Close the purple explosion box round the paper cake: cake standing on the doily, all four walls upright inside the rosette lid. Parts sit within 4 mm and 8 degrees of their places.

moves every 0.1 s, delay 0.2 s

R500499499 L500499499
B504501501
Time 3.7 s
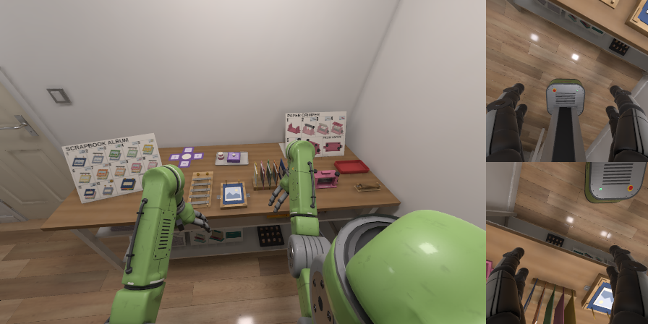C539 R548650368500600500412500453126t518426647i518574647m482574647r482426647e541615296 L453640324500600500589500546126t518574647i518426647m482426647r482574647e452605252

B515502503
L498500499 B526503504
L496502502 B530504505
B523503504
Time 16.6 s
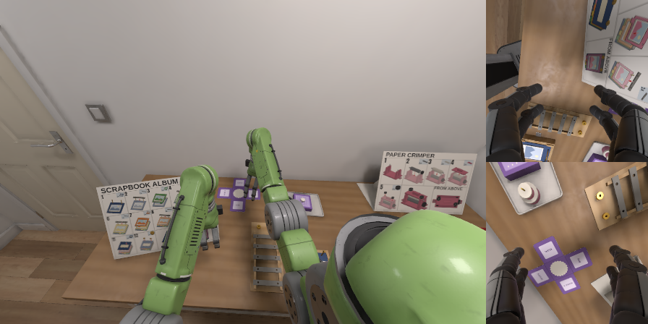C540 R513651391500600499459499409126t519426647i518574647m482574647r482426647e529605316 L474643328500600500475500597079t518550647i518455647m482455647r482545647e459609257

R468500520501482501500 L519502502501464499500t500501499i500489500m500489500r500511500
R471499518501484501500 L517502502501467500500i500493500
R478499513501488501500 L513501501500475500500t500501500m500494500r500506500
R485499508502492500500 L509500500500483499500
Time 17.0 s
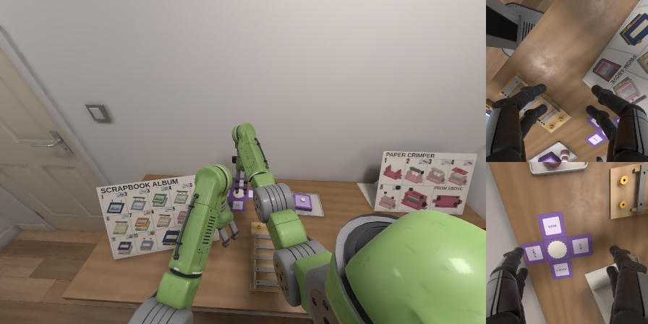C540 R500651400500600499485499401126t519426647i518574647m482574647r482426647e521600325 L483645329500600500429500570071t518545647i518459647m482458646r482542646e463610259

R493499503502496500500 L505500499500491499500
hold
hold
R500499499 L499499498
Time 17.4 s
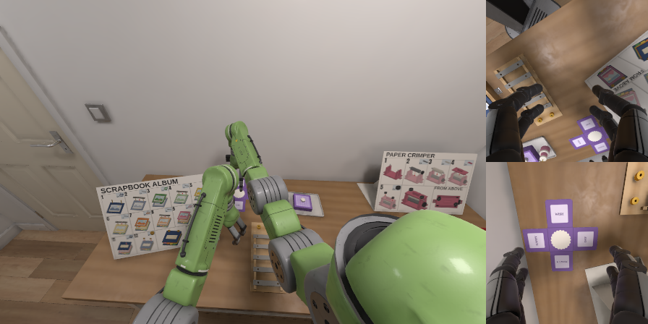C540 R494651403500600500495500400126t519426647i518574647m482574647r482426647e517596329 L486645330500600500415500553076t518546647i518454647m482454646r482546646e465610261

hold
hold
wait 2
R500498497
R500497496 L499498497
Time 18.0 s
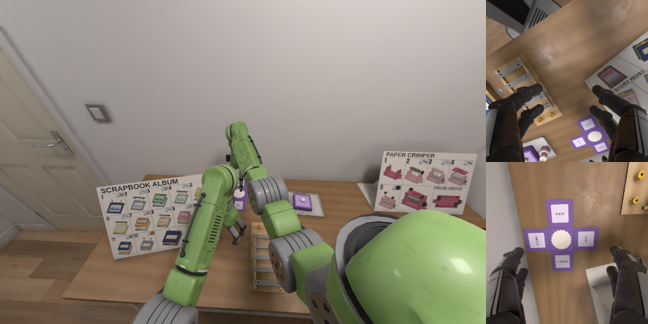C540 R494651403500600500495500400126t519426647i518574647m482574647r482426647e517596329 L486645330500600500415500553076t518546647i518454647m482454646r482546646e465610261

hold
hold
hold
L500500499
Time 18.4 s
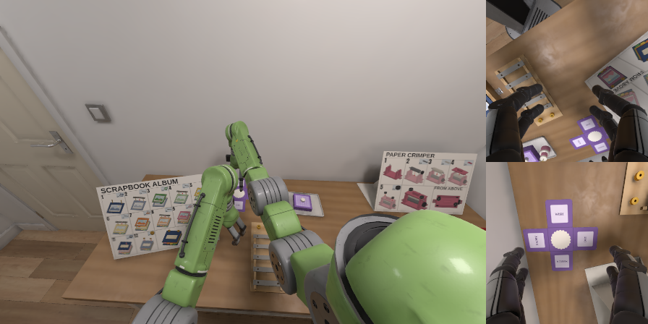C540 R494651403500600501495501400126t519426647i518574647m482574647r482426647e517597329 L486645329500600500415500553076t518546647i518454647m482454646r482546646e465610260

R500503499e499504503 L500503499e500502500
R500510499e499511503 L500510498e500508500
R500517498e500517502 L499518498e500517500
R499523498e500522501 L499524499e500524501
R499525498e500524501 L499525499e500525501
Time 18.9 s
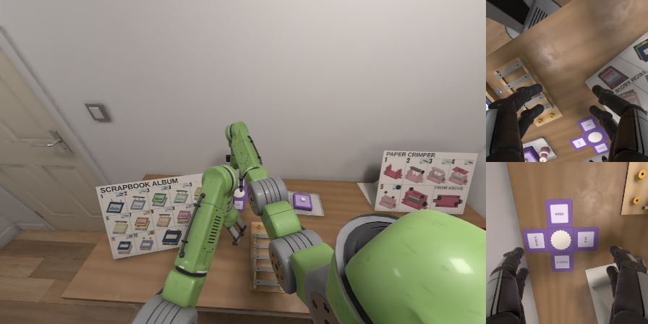C540 R494652403500600500495500400126t519426647i518574647m482574647r482426647e517597329 L486645330500600500415500553076t518546647i518454647m482454646r482546646e465610260

R500523498e500523502 L500523499e500524501
R500521499e500521502 L500521499e500523501
R500521498e500522502 L500521498e500523501
R500520498e500522502 L499521498e500522501
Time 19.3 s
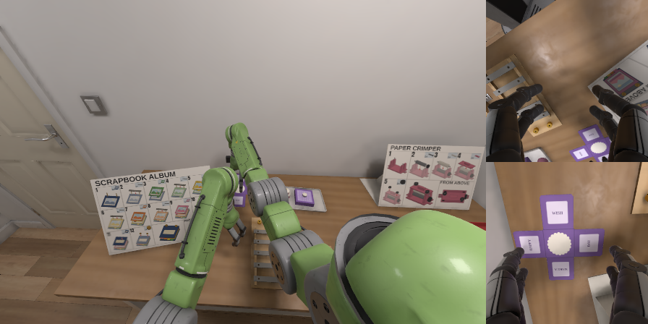C540 R494653403500600500495500400126t519426647i518574647m482574647r482426647e517598329 L486647329500600500415500553076t518546647i518454647m482454646r482546646e465611260

R500520498e500521502 L499520499e500521501
R500517499e500518502 L500516499e500518502
R500510499e500513502 L500510499e501513502
Le500505501
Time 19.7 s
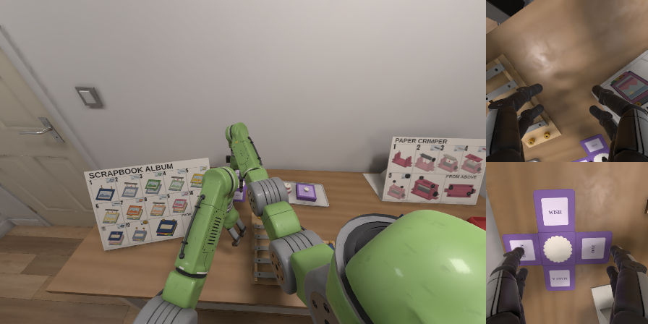C540 R494653403500600500495500400126t519426647i518574647m482574647r482426647e517598329 L486647330500600500415500553076t518546647i518454647m482454646r482546646e465611260

Re500500502 Le500501501
hold
hold
hold
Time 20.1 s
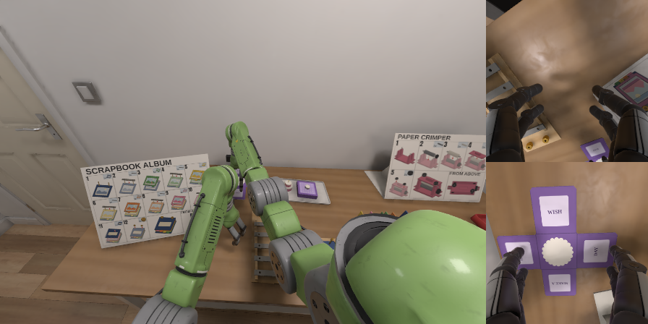C540 R494652403500600501495501400126t519426647i518574647m482574647r482426647e517597329 L486645330500600500415500553076t518546647i518454647m482454646r482546646e465610260

R499505498
R499510498500499500500
R500515498499499500500
R500516498
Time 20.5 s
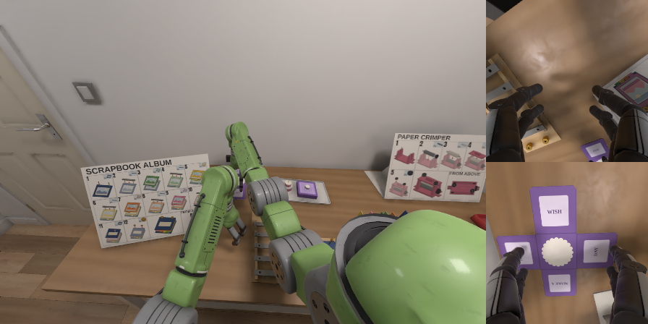C540 R494652403500600501495501400126t519426647i518574647m482574647r482426647e517598329 L486646330500600500415500553076t518546647i518454647m482454646r482546646e465610260

R500513497500501500500
R501507495501503500500
R503503489500508500500
R505501483500512500500
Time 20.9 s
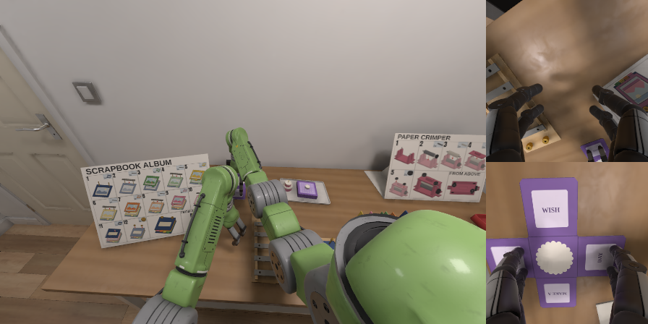C540 R494659403500600499495499400126t519426647i518574647m482574647r482426647e517601329 L486646330500600500415500553076t518546647i518454647m482454646r482546646e465610260

R507501478500516500500
R508501476500518500500
R508501476499519500500t499501500
R508501476499519500500
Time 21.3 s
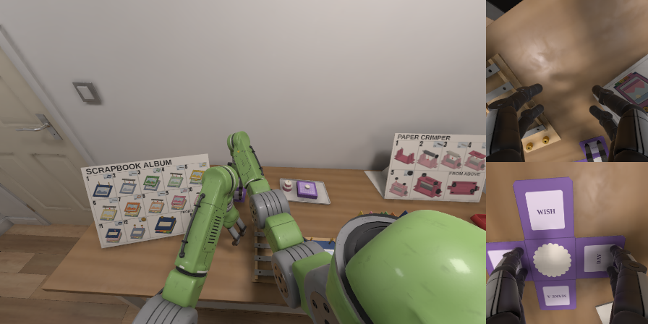C540 R496660397500600500479500402126t519425647i518574647m482574647r482426646e519607323 L486646330500600500415500553076t518546647i518454647m482454646r482546646e465610261

R507501477499518500500r500501500
R506500479499515500500
R504499485499510499500
R502497492499506499500t501501500
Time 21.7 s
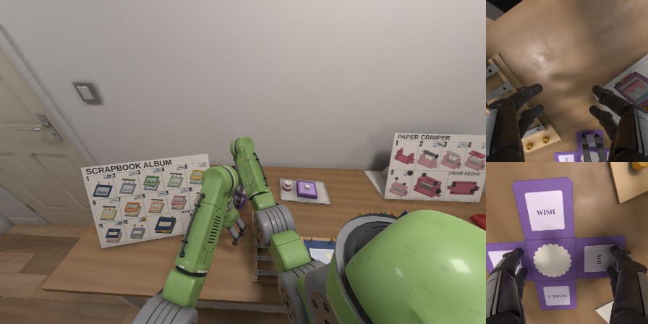C540 R500660388499600501453500412126t518426647i518574646m482574646r482426647e522613315 L486646330500600500415500553076t518546647i518454647m482454646r482546646e465610261

R500490498499502500500
R499483501499498500500
R499481501t500499500
R499484500500498500500
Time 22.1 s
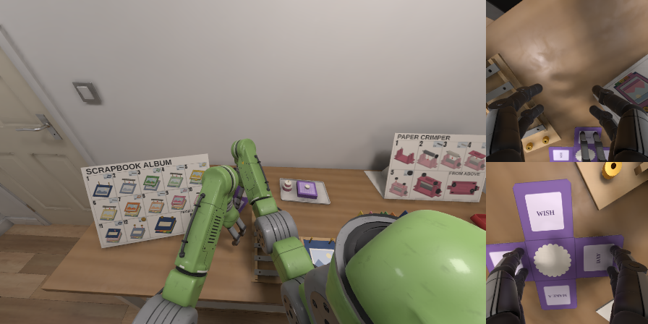C540 R501658384500600500445500417126t518427647i518574647m482574647r482426647e523614312 L486646330500600500415500553076t518546647i518454647m482454646r482546646e465610261

R499490500
hold
hold
hold
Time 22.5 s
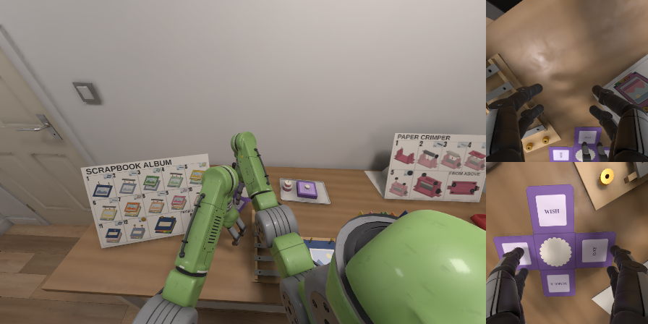C540 R500652385500600500447500415126t518426647i518574647m482574647r482426647e523609314 L486646330500600500415500553076t518546647i518454647m482454646r482546646e465610261

hold
hold
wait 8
R506496500500499500500t500503500i500497500m500497500r500503500
R513494501500498500500t500509500i500491500m500491500r500509500
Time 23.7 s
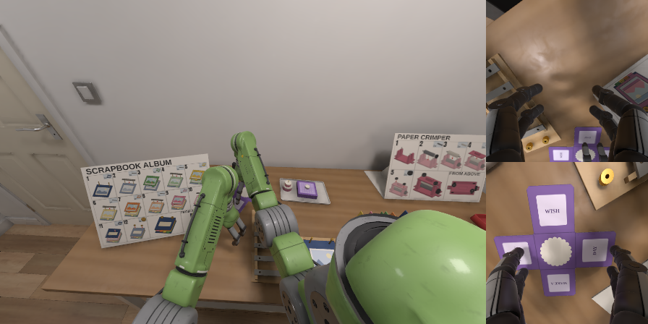C540 R500652385500600500447499415126t518426647i518574647m482574647r482426647e523609314 L486646330500600500415500553076t518546647i518454647m482454646r482546646e465610261

R521491503500497500500t500512500i500488500m500488500r500512500
R528490504500496500500t500511500i500489500m500489500r500511500
R534489506500496500500t500508500i500489500m500489500r500511500
R537491506500495499500t500506500i500489500m500489500r500511500
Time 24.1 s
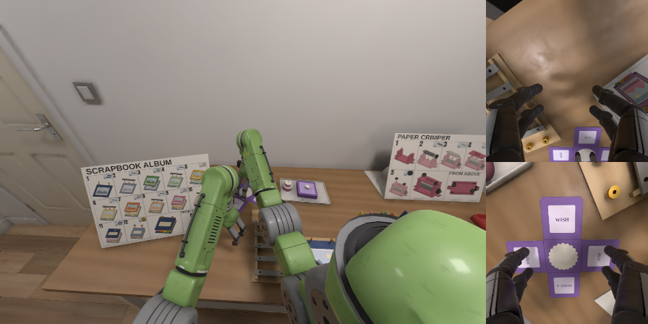C540 R507649386499600500450499413111t518436647i518564647m482564647r482437647e525608314 L486646330500600500415500553076t518546647i518454647m482454646r482546646e465610261

R538492507500495499500t500505500i500489500m500489500r500511500
R538495507500495500500t500505500i500496500m500496500r500504500
R538496506500495500500t500507500i500496500m500496500r500504500
R538496506501494500500t500504500i500499500m500499500r500501500
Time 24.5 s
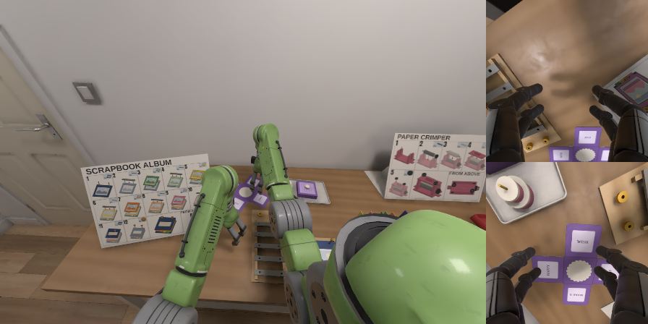C540 R523646390500600499457499410090t518444647i518551647m482551647r482449647e531604316 L486646330500600500415500553076t518546647i518454647m482454646r482546646e465610261

R538496507501495499500t500505500i500485499m500485499r500515499
R538496507500495499500t500499500i500499500m500499500r500502500
R536496506500495500500t500501500i500499500m500499500r500501500
R533496505501495500500t500502500i500505500m500505500r500494500
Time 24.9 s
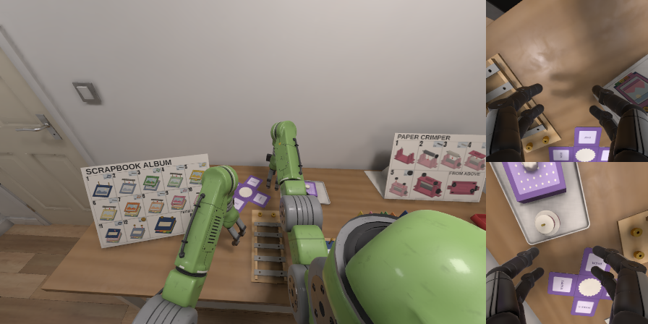C540 R540645393500600499464499407077t518450647i518544647m482544647r482457647e538602318 L486646330500600500415500553076t518546647i518454647m482454646r482546646e464610261

R526497504
R517497502500498499500
R508498500
hold
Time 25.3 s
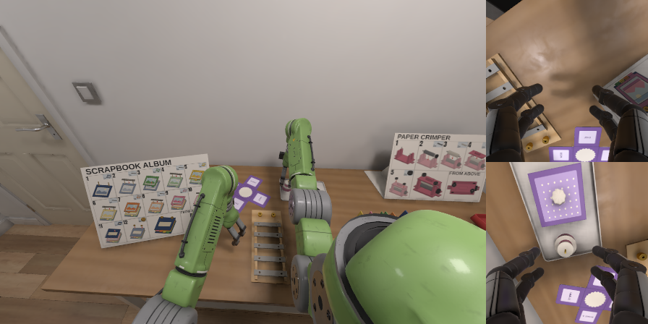C540 R552644396499600499469499405079t518452647i518547647m482547647r482453647e544599321 L486646330500600500415500553076t518546647i518454647m482454646r482546646e464611260

R499499499501500500500
hold
hold
R500502498t500503500i500497500m500497500r500503500
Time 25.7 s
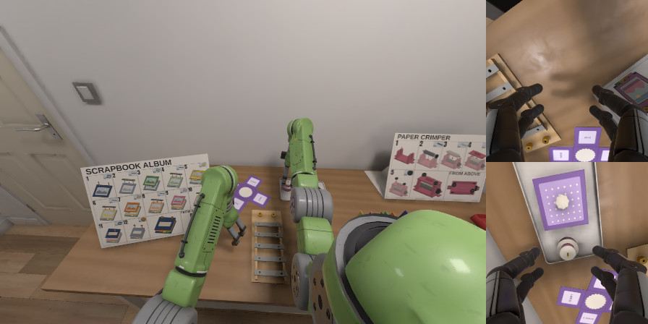C540 R554644396500600500470499404079t518452647i518547647m482547647r482453646e545598321 L486646330500600500415500553076t518546647i518454647m482454646r482546646e464610260

R500506498t500505498i500495498m500495498r500505498
R500510498i500495497m500495497
R500513498t500504497i500494494m500494494r500506494
R500517498t500505493i500495493m500495493r500505493
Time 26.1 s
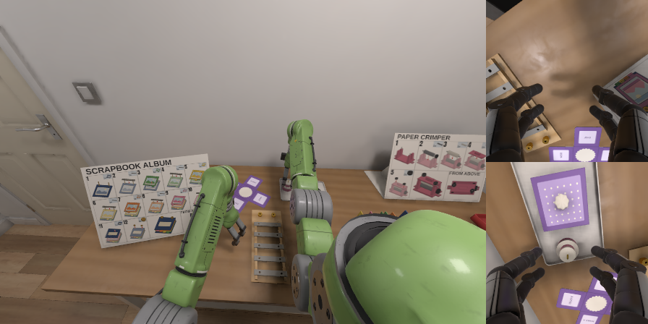C540 R554646396500600500470500404071t518456646i518544646m482544646r482456646e545600321 L486646330500600500415500553076t518546647i518454647m482454646r482546646e464610260

R500517498i500495493m500495493r500505493
R500516498t500504493i500496493m500496493r500504493
R500514498t500503495i500496493m500496493r500504493
R500512498t500503497i500496494m500496494r500504494
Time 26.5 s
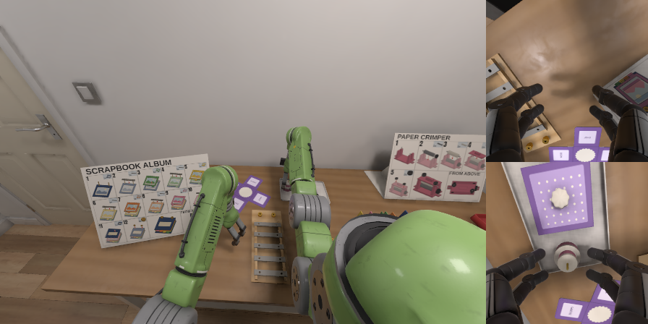C540 R554653396500600499470499404059t518462639i518537638m482537638r482463638e545604321 L486646330500600500415500553076t518546647i518454647m482454646r482546646e464610260

R499510499t500502497i500495496m500495496r500505496
R499508499t500503496i500495498m500495498r500505498
R499506499t500503495i500496499m500496499r500505499
R500503498t500504497i500495500m500495500r500505500
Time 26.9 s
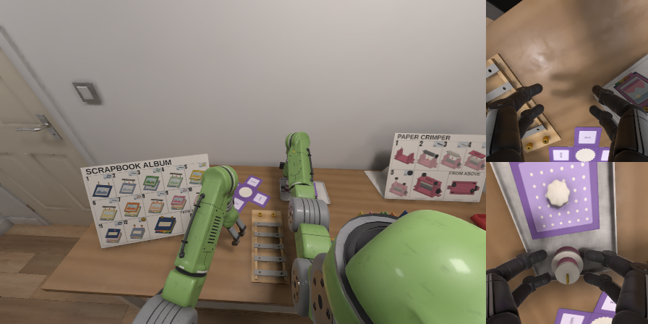C540 R554659396500600500470499405050t518465634i518531631m482531631r482469631e545608320 L486646330500600500415500553076t518546647i518454647m482454646r482546646e464610260

R500501498t500504499i500495500m500495500r500505500
Rt500504500i500495500m500495500r500505500
Rt500503500i500495500m500495500r500505500
Rt500506500i500495500m500495500r500505500
